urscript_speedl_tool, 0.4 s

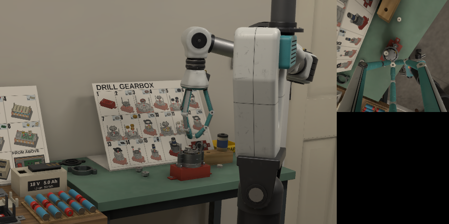R 87 361 1635, 0 100 1, 52 0 -86, 14, tips 0 -13 199, 11 7 199, -12 7 199. Base. Camera 500, 1 18 98, 100 -4 0

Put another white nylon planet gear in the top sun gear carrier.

speedl(in_tool([0.000, 0.000, 0.003, 0.00, 0.00, 0.00]), a=5)
rq_move(255)
set_thumb([0.000, 0.002, -0.003])
set_index([0.000, 0.000, 0.000])
set_middle([0.000, 0.003, 0.001])
set_base([0.000, 0.000, 0.000])
